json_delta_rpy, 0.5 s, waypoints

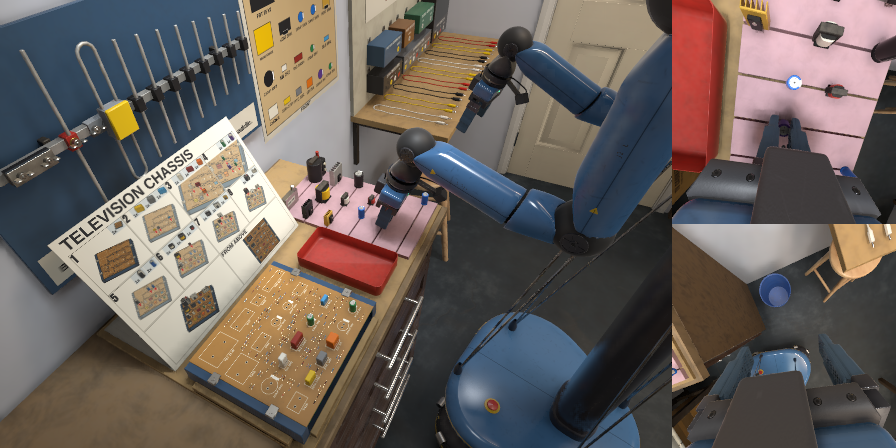R 456 -159 117, 30 0 -96, 0 -100 0, 94. L 458 243 37, 25 5 -97, 21 -98 0, 17. Base. Camera 64 842 707, 49 -53 -69, -76 -64 -4

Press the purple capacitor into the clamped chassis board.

{"left": {"position": {"x": -1.4, "y": 5.9, "z": 26.7}, "rotation": {"roll": 0.0, "pitch": 0.1, "yaw": 0.0}, "grip": 0.00}}
